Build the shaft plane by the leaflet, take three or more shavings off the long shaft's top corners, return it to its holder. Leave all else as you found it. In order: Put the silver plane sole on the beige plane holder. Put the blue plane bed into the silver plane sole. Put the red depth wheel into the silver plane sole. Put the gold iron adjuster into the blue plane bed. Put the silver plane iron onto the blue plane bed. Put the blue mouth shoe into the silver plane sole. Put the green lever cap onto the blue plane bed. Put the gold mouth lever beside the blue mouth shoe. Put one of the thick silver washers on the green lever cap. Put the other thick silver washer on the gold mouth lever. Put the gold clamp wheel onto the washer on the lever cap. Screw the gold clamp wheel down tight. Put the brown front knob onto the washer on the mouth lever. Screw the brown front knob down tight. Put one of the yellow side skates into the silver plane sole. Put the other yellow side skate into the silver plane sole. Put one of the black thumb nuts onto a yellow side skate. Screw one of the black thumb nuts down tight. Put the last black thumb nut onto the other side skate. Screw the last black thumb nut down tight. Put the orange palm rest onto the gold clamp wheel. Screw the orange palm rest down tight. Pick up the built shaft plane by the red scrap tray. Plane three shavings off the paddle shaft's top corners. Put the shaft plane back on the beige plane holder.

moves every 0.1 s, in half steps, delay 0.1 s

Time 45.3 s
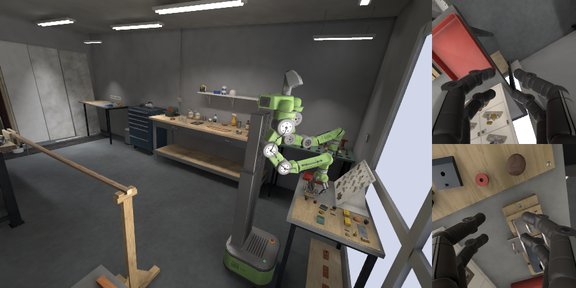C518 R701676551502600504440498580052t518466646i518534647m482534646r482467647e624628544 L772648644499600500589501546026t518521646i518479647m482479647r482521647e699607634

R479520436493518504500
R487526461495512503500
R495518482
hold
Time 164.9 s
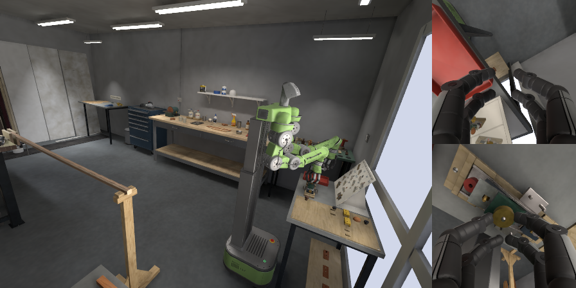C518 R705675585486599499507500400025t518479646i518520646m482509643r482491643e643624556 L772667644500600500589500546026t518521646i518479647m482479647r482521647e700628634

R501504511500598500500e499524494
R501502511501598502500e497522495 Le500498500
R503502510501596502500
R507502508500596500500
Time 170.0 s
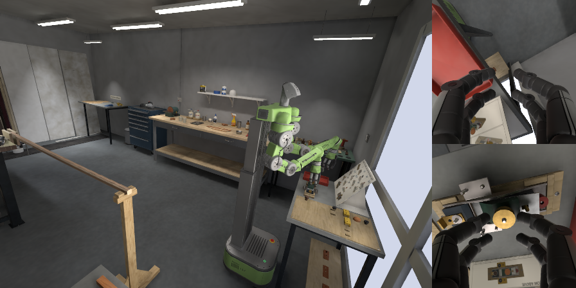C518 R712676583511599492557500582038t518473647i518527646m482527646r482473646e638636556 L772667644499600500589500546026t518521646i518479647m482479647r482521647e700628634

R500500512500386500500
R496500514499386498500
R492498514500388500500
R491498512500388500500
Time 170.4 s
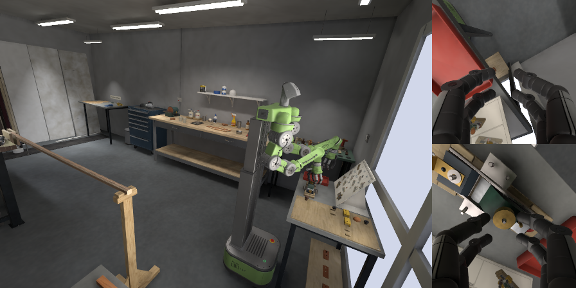C518 R713676587513599503475500597038t518473647i518527646m482527646r482473646e636635554 L772667644499600500589500546026t518521646i518479647m482479647r482521647e700628634

R490498510502386499500
R485500506502386499500
R482500505500386500500
R482498501500388500500
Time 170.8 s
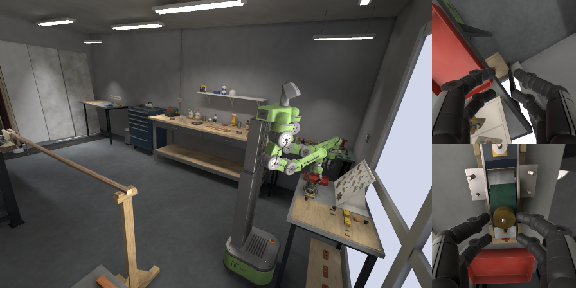C518 R711676589506599513410500544038t518473647i518527646m482527646r482473646e637632553 L772667644500600500589500546026t518521646i518479647m482479647r482521647e700628634

R483498498500388500500
R484498496500386500500
R484498493502386499500
R485498490502386499500e513480506
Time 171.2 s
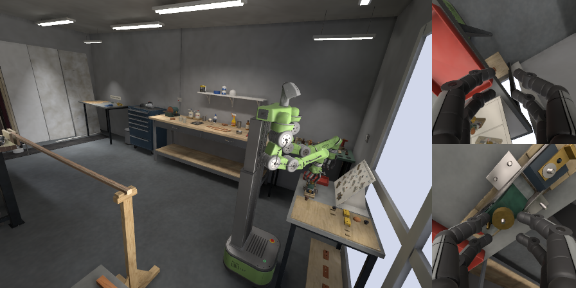C518 R707676589494599513408499460038t518473647i518527646m482527646r482473646e640626554 L772667644500600500589500546026t518521646i518479647m482479647r482521647e700628634

R489498488499386498500e514488508
R490500487499386498500e512490509
R494500485500386500500
R497500486500386500500e507488508
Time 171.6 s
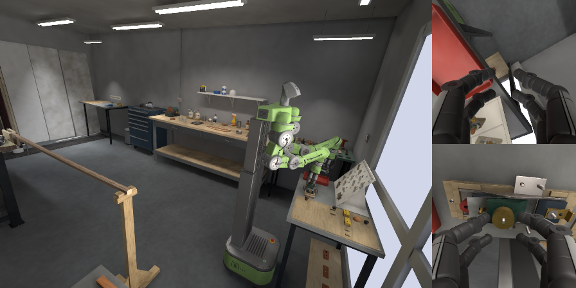C518 R705676587487599504471500404038t518473647i518527646m482527646r482473646e642622555 L772667644500600500589500546026t518521646i518479647m482479647r482521647e700628634

R499498487500388500500e504496507
R502498487500398500500e500492504 Le503502501
R503498489500416500500e499488503 Le503504501
R500498493500450500500
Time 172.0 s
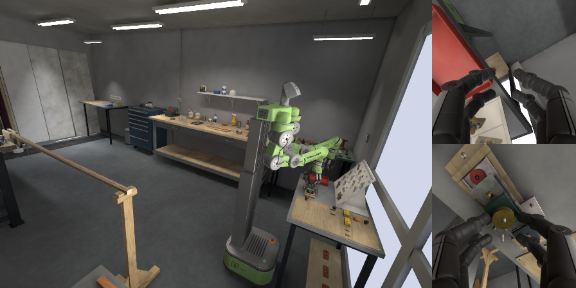C518 R705676583488599493550500414038t518473647i518527646m482527646r482473646e642620557 L772667644500600500589500546026t518521646i518479647m482479647r482521647e700628634

hold
hold
hold
Rt500505500i500495500m500495500r500505500
Rr500509500
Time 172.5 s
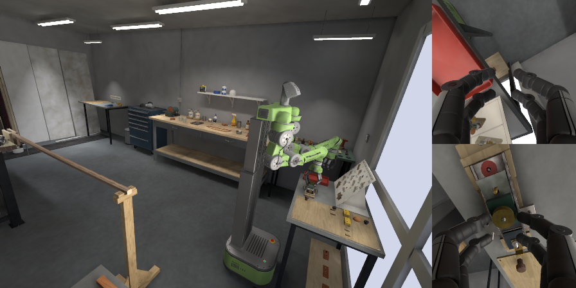C518 R706676583490599490568500427038t518473647i518527646m482527646r482473646e642619557 L772667644500600500589500546026t518521646i518479647m482479647r482521647e700628634

Rt500505500r500504500
Ri500495500m500495500r500504500
Rt501500500i500500501m500496500r500503500
Rt500501500i500499500m500498500r500501500
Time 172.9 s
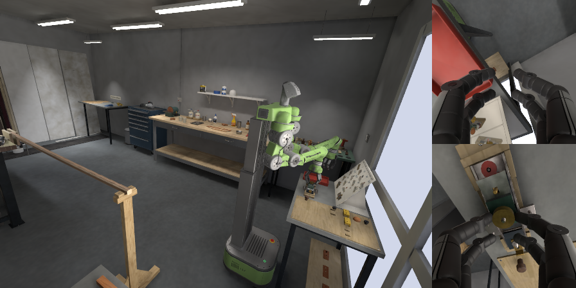C518 R706676583490599490568500427030t518477647i518523647m482522646r482479646e642619557 L772667644500600500589500546026t518521646i518479647m482479647r482521647e700628634

R497500499t500505499i500494498m500496499r500504499
Rt500509497i500489496m500492497r500508497
R497498502500518500500
R494496506500552500500t500509498i500489497m500494498r500507498
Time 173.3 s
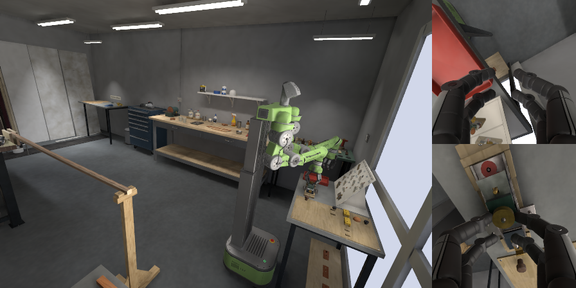C518 R706676583490599490568500427028t518478647i518522647m482517645r482483645e642619557 L772667644500600500589500546026t518521646i518479647m482479647r482521647e700628634

R493496508500584500500t500508498
R493496511502602499500
R495498512499612498500
R498498513500614500500
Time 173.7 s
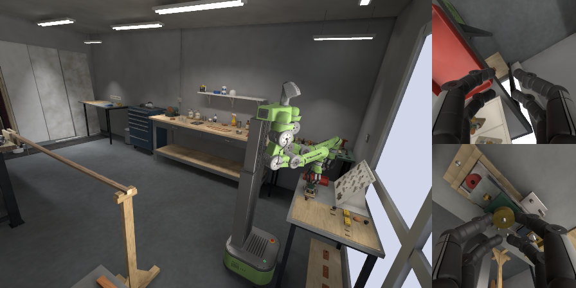C518 R705676585486599498518500402026t518479647i518521647m482511643r482490643e643622556 L773668644499600500589500546026t518521646i518479647m482479647r482521647e700628634

R501498513500614500500
R504498511500614500500
R508498509500614500500
R509498508500614500500
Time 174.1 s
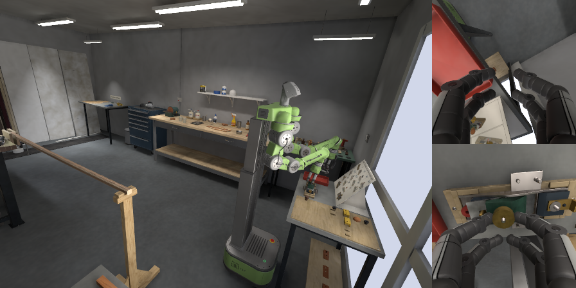C518 R706676588489599509437500422026t518479647i518521647m482511643r482490643e642630555 L772667644500600500589500546026t518521646i518479647m482479647r482521647e700628634

R510498506499614498500
R513498502499614498500
R512498498500614500500
R511498496500614500500
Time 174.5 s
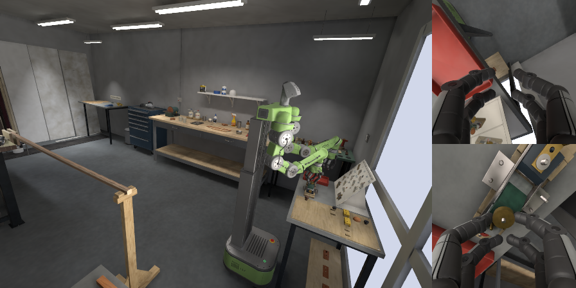C518 R709676590500599514400500498026t518479647i518521647m482511643r482490643e641639555 L772667644500600500589500546026t518521646i518479647m482479647r482521647e700628634

R510500494500614500500
R508500491500612500500
R507498489500612500500
R504498486500614500500
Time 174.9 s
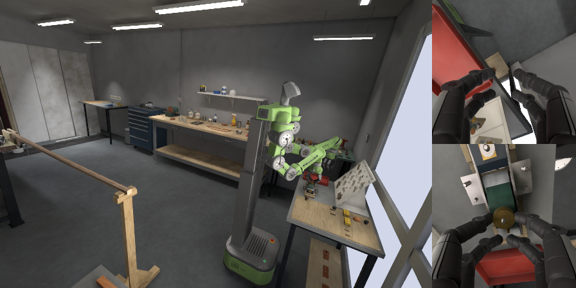C518 R712676588511599509433500574026t518479647i518521647m482511643r482490643e640645555 L772667644500600500589500546026t518521646i518479647m482479647r482521647e700628634

R503498485500614500500
R498500485500614500500
R496498484500614500500
R492498486500614500500
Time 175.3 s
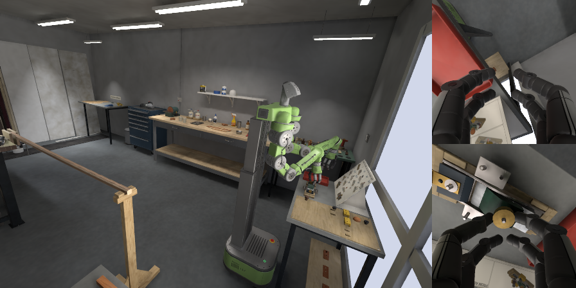C518 R713676585514599498513500599025t518480647i518521647m482511643r482490643e641647557 L772667644500600500589500546026t518521646i518479647m482479647r482521647e700628634

R490500487500612500500
R487500489500612500500
R483498491500614500500
R483498494500614500500
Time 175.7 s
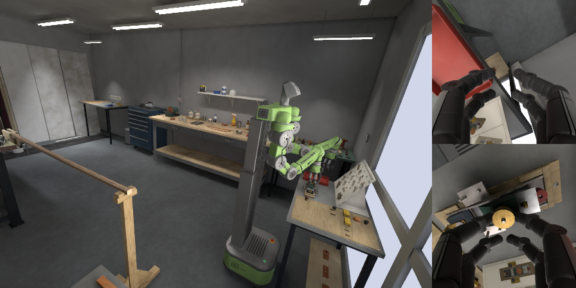C518 R711676582508599488584500554025t518479647i518521647m482511643r482490643e642644558 L772667644500600500589500546026t518521646i518479647m482479647r482521647e700628634

R484500496500608500500
R486498499500594500500
R488498500500568500500
R493500500500532500500
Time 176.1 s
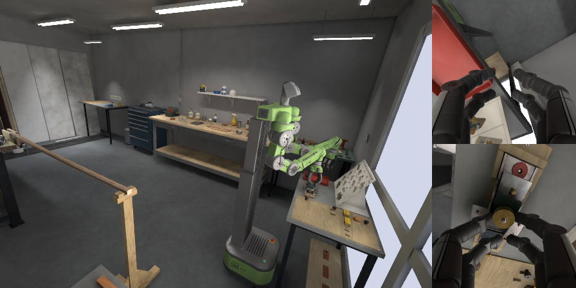C518 R708676581496599486598500478025t518479647i518521647m482511643r482490643e643635558 L772667644500600500589500546026t518521646i518479647m482479647r482521647e700628634

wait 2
Rt500505498i500492497
Rt500502499i500497499
Rt500499500i500501500m500501500r500499500
Rt500499500i500501500m500502500r500498500
Rt500498500i500502500m500503500r500497500
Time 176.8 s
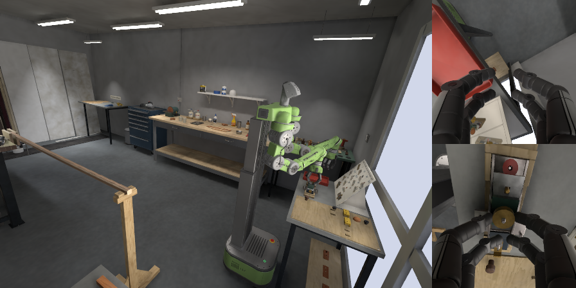C518 R707676582494599487593501464028t518478647i518522646m482511643r482490643e643634558 L772667644500600500589500546026t518521646i518479647m482479647r482521647e700628634

R497498499t500498500i500502500m500503500r500497500
Rt500494500i500505500m500508501r500492501
Rt500496500m500511502r500488502
Ri500503500m500511502r500488502
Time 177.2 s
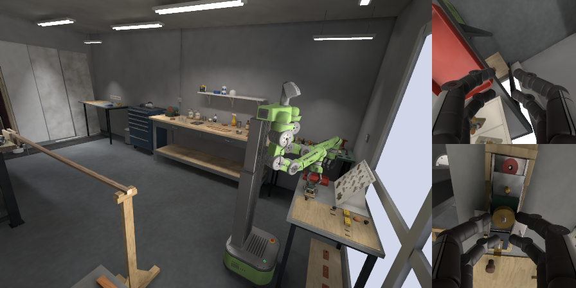C518 R707676581494599487593501464035t518474647i518525647m482516644r482485644e643634558 L772667644500600500589500546026t518521646i518479647m482479647r482521647e700628634

Rm500508502r500491502
R497498499499494498500
R501498497499464498500
R505500497502430499500
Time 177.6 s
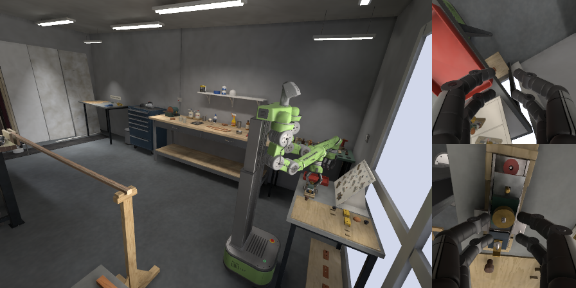C518 R707676581496599486595500470038t518473647i518527647m482526646r482474646e643634558 L772667644500600500589500546026t518521646i518479647m482479647r482521647e700628634

R509500499502406499500
R513498502500394500500m500501500
R512498505500388500500r500499500
R509498508500386500500
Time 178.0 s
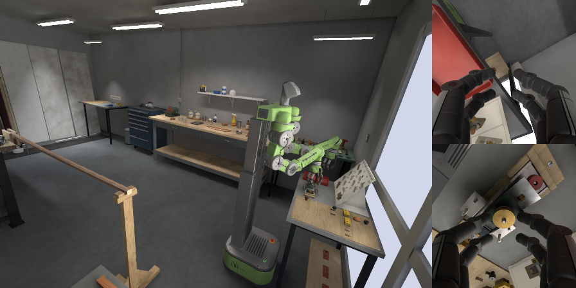C518 R711676582506599487591500541038t518473647i518527647m482526646r482474646e641636557 L772667644500600500589500546026t518521646i518479647m482479647r482521647e700628634

R508500509500386500500
R506500510500388500500
R502498512500388500500
R498498513500386500500
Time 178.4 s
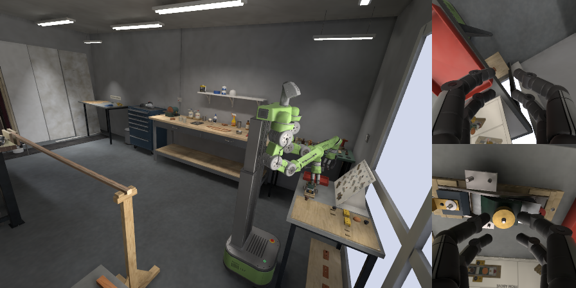C518 R713676584513599496528500596038t518473647i518527647m482527646r482473646e638636556 L772667644499600500589500546026t518521646i518479647m482479647r482521647e700628634

R495498512502386499500
R494500513502388499500
R491500512500388500500
R488498511500386500500
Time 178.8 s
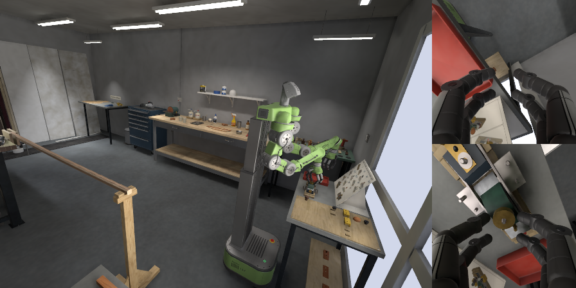C518 R712676588511599508446500584038t518473647i518527647m482527646r482473646e636635554 L772667644500600500589500546026t518521646i518479647m482479647r482521647e700628634

R486498508500386500500
R484498504502386499500
R482498501502386499500
R481500499499386498500
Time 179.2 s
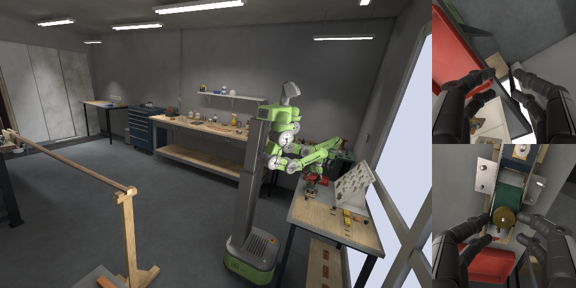C518 R709676590501599514401500513038t518473647i518527647m482527646r482473646e638631554 L772667644500600500589500546026t518521646i518479647m482479647r482521647e700628634

R482498497499386498500
R484498493500386500500
R487498489500386500500e516478507 Le503502501
R489498488500388500500
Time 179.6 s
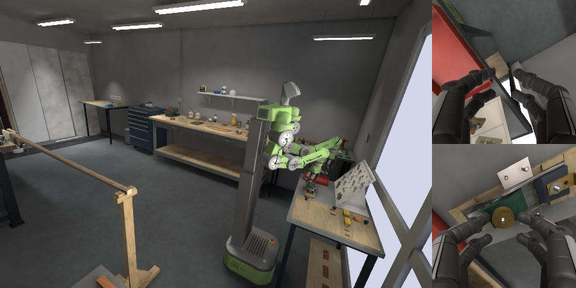C518 R706676589490599510426500433038t518473647i518527647m482527646r482473646e640624554 L772667644500600500589500546026t518521646i518479647m482479647r482521647e700628634

R490500487500386500500e511486507
R494498485500386500500e509494508
R496500484500386500500e507494508 Le502502499
R499498487500388500500
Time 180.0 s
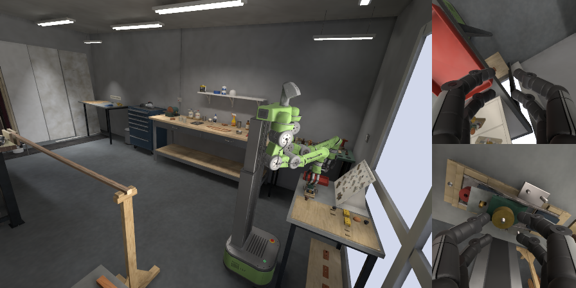C518 R705676585486599499502500400038t518473647i518527647m482527646r482473646e642621556 L772667644500600500589500546026t518521646i518479647m482479647r482521647e700629634

R502498487500398500500
R503498489500414500500e499498503
R500498493500450500500e499512503 Le500494500
R498500497500482500500
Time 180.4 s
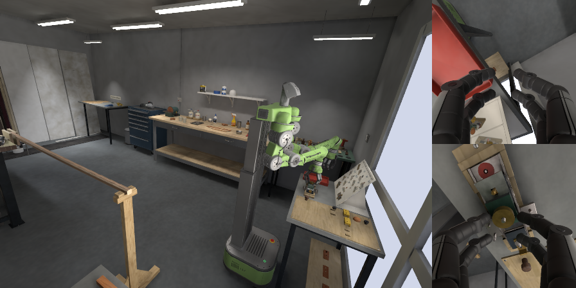C518 R706676583489599490566500425038t518473647i518527647m482527646r482473646e642619557 L772668644500600500589500546026t518521646i518479647m482479647r482521647e700629634

hold
hold
Rt500503500i500497500m500498500r500502500
Rt500505500i500495500m500492500r500507500
Rt500505500m500491500r500509500
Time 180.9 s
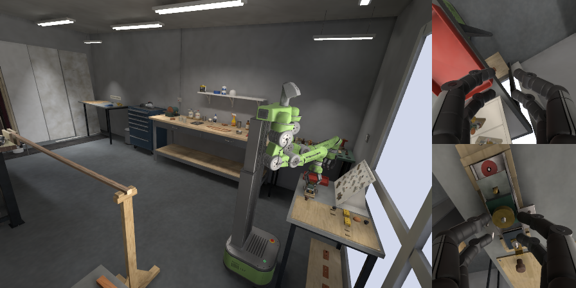C518 R706676582490599490569500427037t518473647i518527647m482527646r482473646e642620557 L772667644499600500589500546026t518521646i518479647m482479647r482521647e700628634

Rt500505500i500495500m500496500r500504500
R497498499t500501500i500495500m500496500r500504500
Rt500503499i500497499
Rt500506498i500492497m500493498r500507498
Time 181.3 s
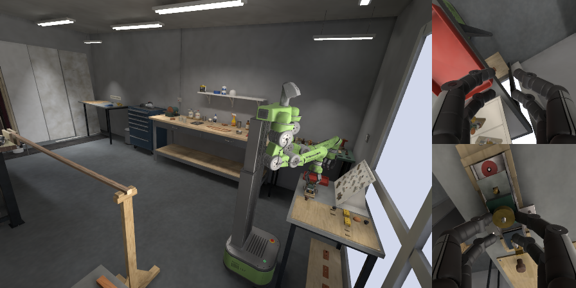C518 R706676583490599490568500427029t518477647i518522647m482519646r482481646e642620557 L772667644500600500589500546026t518521646i518479647m482479647r482521647e700628634

Rt500508497i500490496m500492497r500508497
R497498499500506500500
R495498503500536500500t500509497i500489497m500495498r500505498
R493496508502570499500
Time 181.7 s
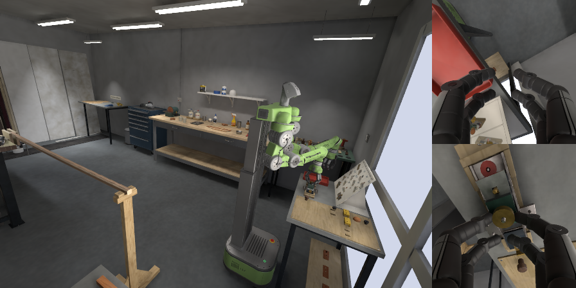C518 R705676583489599491564500424027t518478646i518522646m482512644r482488644e642620557 L772667644500600500589500546026t518521646i518479647m482479647r482521647e700628634

R493496511502596499500t500508498m500498500
R495496512500608500500
R498498513500612500500
R501498513499614498500e499526494
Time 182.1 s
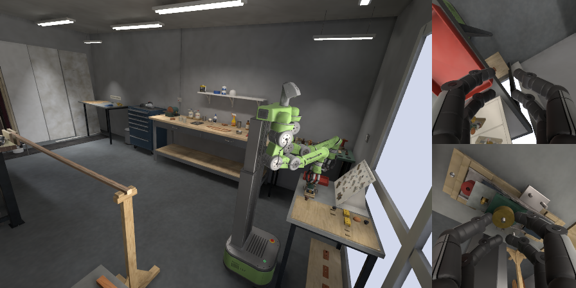C518 R705676586485599501497500400027t518478647i518521647m482509643r482490643e643624556 L772667644500600500589500546026t518521646i518479647m482479647r482521647e700628634

R503498514499614498500e497526495 Le503500501
R506498510500614500500
R509498508500614500500
R510498506500614500500
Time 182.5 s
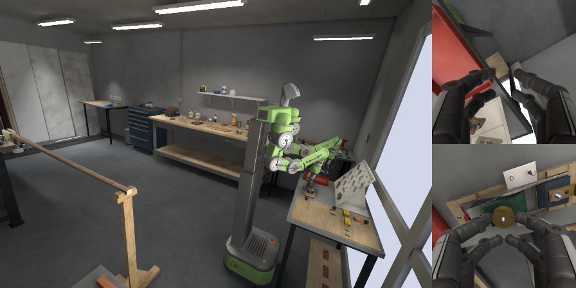C518 R706676589491599511422500438027t518478647i518521647m482509643r482490643e642631555 L772667644500600500589500546026t518521646i518479647m482479647r482521647e700628634

R511498503500614500500
R513498499500614500500
R511498496500612500500
R510498494500614500500
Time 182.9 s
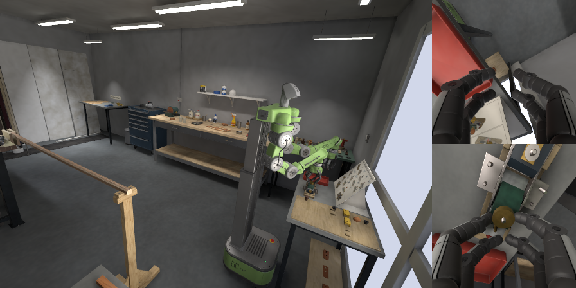C518 R710676590502599514402500519027t518478647i518522647m482509643r482490643e641640555 L772667644499600500589500546026t518521646i518479647m482479647r482521647e700628634

R510498490500614500500
R507498489500614500500
R504498486498614501500
R503498485498614501500
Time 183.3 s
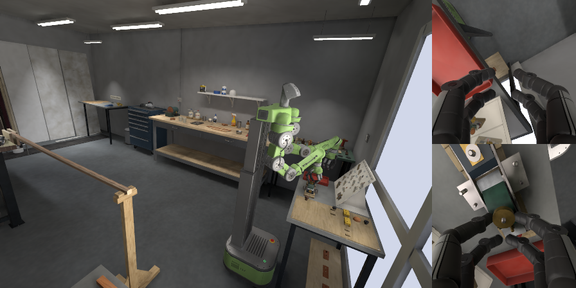C518 R713676588512599507451500587027t518478647i518522647m482509643r482490643e640646555 L773667644499600500589500546026t518521646i518479647m482479647r482521647e700628634

R498498485500614500500
R496498484500612500500e503492510
R492498486500612500500
R490498487500614500500
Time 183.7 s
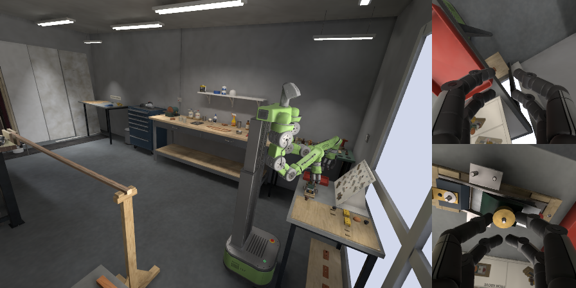C518 R713676584513599495534500594027t518479647i518522647m482509643r482490643e641646557 L773667644500600500589500546026t518521646i518479647m482479647r482521647e700628634

R487498489500614500500
R485498490500614500500
R483498494500612500500
R482498497500612500500
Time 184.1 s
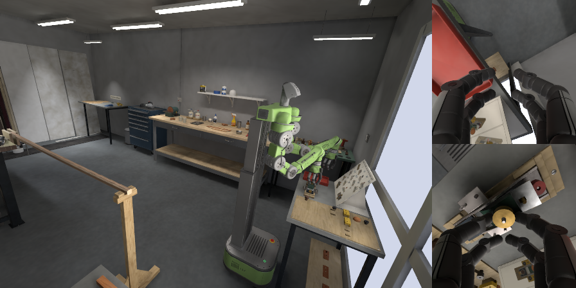C518 R710676581505599487594500535027t518479647i518522647m482509643r482490643e642643558 L772667644499600500589500546026t518521646i518479647m482479647r482521647e700628634

R484498500500602500500
R487498501500584500500
R491498501500550500500e502478499 Le503502501
hold
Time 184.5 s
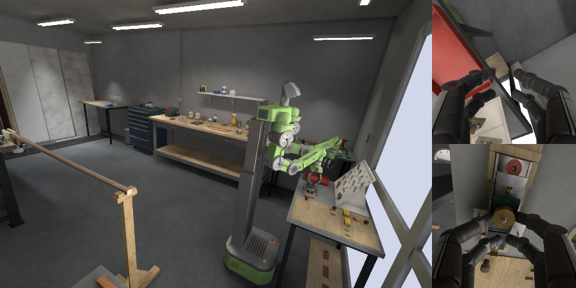C518 R707676581495599486595500467027t518479647i518522647m482509643r482490643e643635558 L772668644499600500589500546026t518521646i518479647m482479647r482521647e700628634

hold
R497498499502500499500
hold
hold
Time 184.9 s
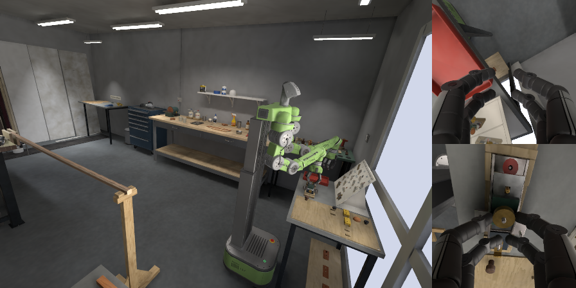C518 R707676582495599487593500464027t518479647i518522647m482509643r482490643e643634558 L772667644500600500589500546026t518521646i518479647m482479647r482521647e700628634

hold
Ri499489497r500500501
Ri499489497
Ri499489496
Ri499489497
Ri499489497
Ri499489497
Ri499489497
Rt500504499i499494498
Rt500499500i500499500
Ri500501500m500501500r500499500
Rt500498500i500502500m500502500r500498500
R496498498t500498500i500502500m500503500r500497500
Rt500497500i500503500m500504500r500496500
R497498499t500496500i500505500m500512502r500488502
Rt500498499i500503499m500513502r500488502
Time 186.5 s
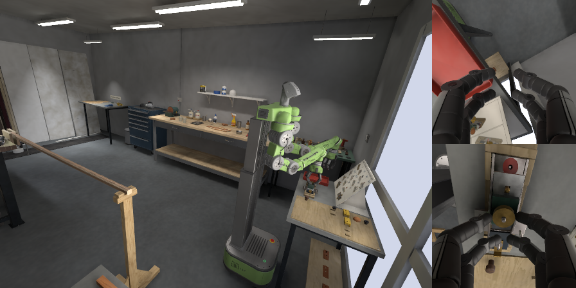C518 R707676581495599487593500464034t518475647i518525647m482512643r482487644e643634558 L772667644500600500589500546026t518521646i518479647m482479647r482521647e700628634

Rm500512502r500489502
Rm500507502
R499498498500482500500m500504501r500496501
R505498497500446500500i500500501
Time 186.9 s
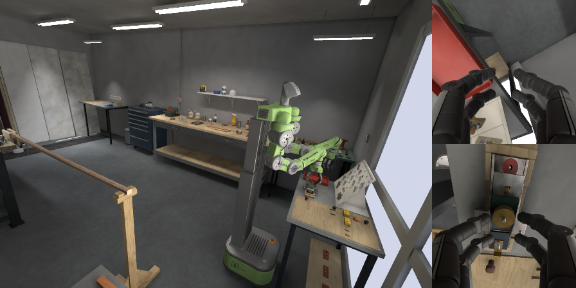C518 R707676581495599487593500464038t518473646i518528646m482525646r482475646e643634558 L772667644500600500589500546026t518521646i518479647m482479647r482521647e700628634

R508500498500416500500
R509500499500398500500
R511500503499390498500i500499500
R511498507502386499500
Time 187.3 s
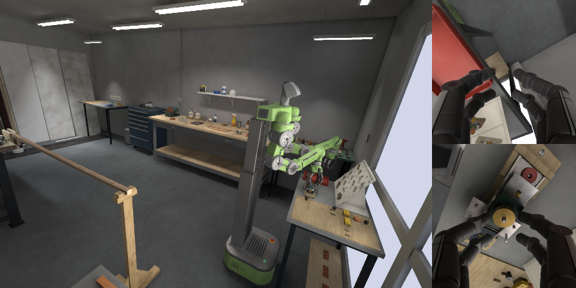C518 R710676581502599486598501520039t518473646i518528647m482527646r482473647e641634557 L772667644499600500589500546026t518521646i518479647m482479647r482521647e700628634

R508498509500388500500
R506498510500388500500
R504498511500386500500
R502500512502386499500
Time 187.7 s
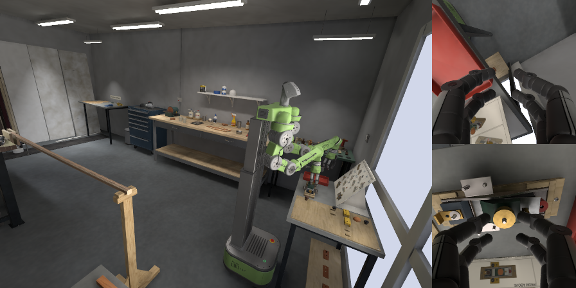C518 R712676583512599493548500588038t518473646i518527647m482527646r482473647e638635556 L772667644499600500589500546026t518521646i518479647m482479647r482521647e700628634

R498500513502388499500
R494498513500388500500
R491498512500388500500
R488500511500386500500
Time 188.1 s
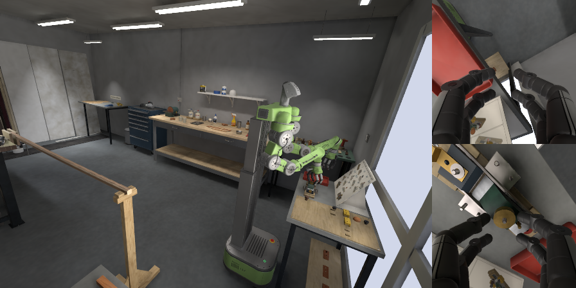C518 R713676587513599505465500594038t518473646i518527647m482527646r482473647e636634554 L772667644500600500589500546026t518521646i518479647m482479647r482521647e700628634

R487498510500386500500
R485498506502388499500
R483498503502386499500
R482500501500386500500
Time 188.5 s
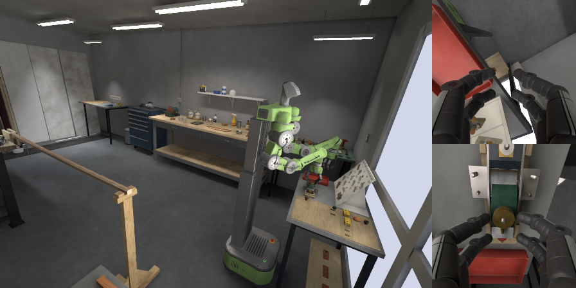C518 R710676589504599513406500534038t518473646i518527647m482527646r482473647e637630553 L772667644500600500589500546026t518521646i518479647m482479647r482521647e700628634

R483498498499386498500
R484498493502386499500e515484505
R485498490500386500500
R487498489500386500500e514484508
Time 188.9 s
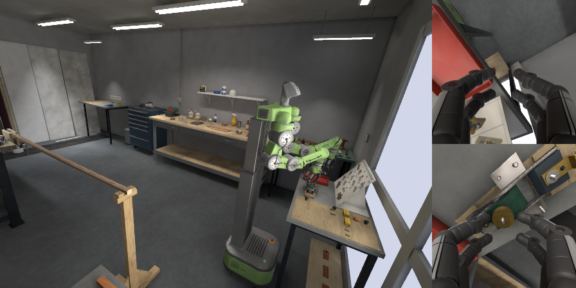C518 R707676589493599512413500451038t518473646i518527647m482527646r482473647e640625554 L772667644500600500589500546026t518521646i518479647m482479647r482521647e700628634

R489498488500386500500e512486509 Le503502501
R492500486500386500500
R494498485500386500500e507488508
R497500486500386500500e504500507
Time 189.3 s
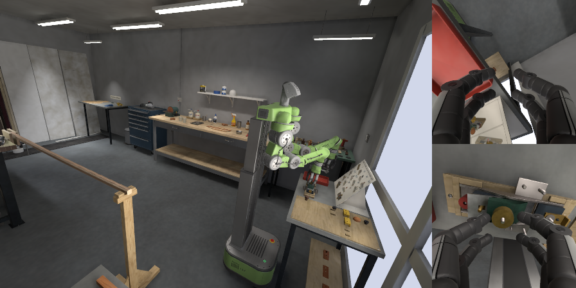C518 R705676586486599502481500402038t518473646i518527647m482527646r482473647e642621556 L772667644499600500589501546026t518521646i518479647m482479647r482521647e700628634

R502498487502392499500e501492506 Le503502501
R505498488500404500500e499486503 Le503504501
R501500490500432500500e499494503
R498500497500470500500
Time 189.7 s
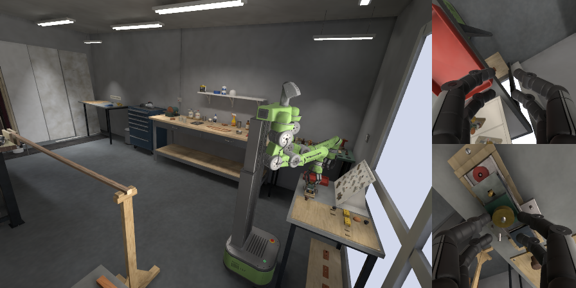C518 R705676583488599492558500418038t518473646i518527647m482527646r482473647e642619557 L772667644500600500589500546026t518521646i518479647m482479647r482521647e700629634

hold
R497498499500500500500
hold
hold
Rt501505500i500494500m500496500r500505500
